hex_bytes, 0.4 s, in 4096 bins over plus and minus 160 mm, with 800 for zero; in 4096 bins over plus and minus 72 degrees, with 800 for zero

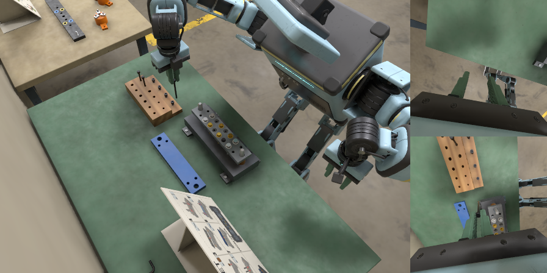R -126 794 779, 0 100 0, 82 0 57, 10. L 346 855 435, 0 100 -1, -65 1 76, 42. Base. Camera 1028, -2 82 57, 100 3 0

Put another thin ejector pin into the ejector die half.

3CE9967FB800800800FFF8008008008008008009DB800800800
